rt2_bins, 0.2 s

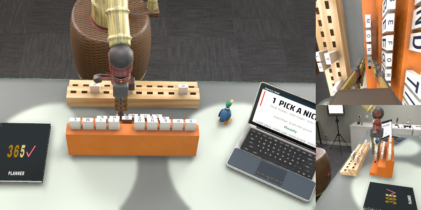R 610 28 98, 0 -1 -100, 100 -6 0, 22. Camera 1821 -1 1590, -63 9 -77, 8 100 4

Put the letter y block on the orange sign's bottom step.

0 113 132 148 128 128 128 201
